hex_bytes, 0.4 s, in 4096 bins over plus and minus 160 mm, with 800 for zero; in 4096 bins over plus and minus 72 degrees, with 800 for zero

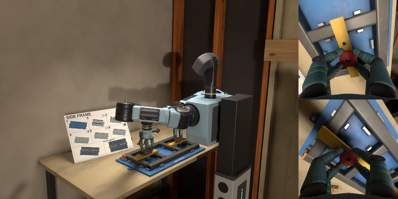R 199 604 1724, 0 100 -1, -1 -1 -100, 21, tips 19 -18 130, 19 19 130, -19 18 130, -19 -17 130. L -11 605 1504, 0 100 0, 50 0 -87, 19, tips 20 17 130, 19 -18 131, -19 -18 130, -19 18 131. Base. Camera 1531, 0 19 98, 100 -1 0

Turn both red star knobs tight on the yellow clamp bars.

8027FC8027FF800B35C1780F6B78788009DB8E48009CE8E480062A8E78038028048077FAB6BC5580D92E8787F36188F67F36478D27F39E28EF800800800
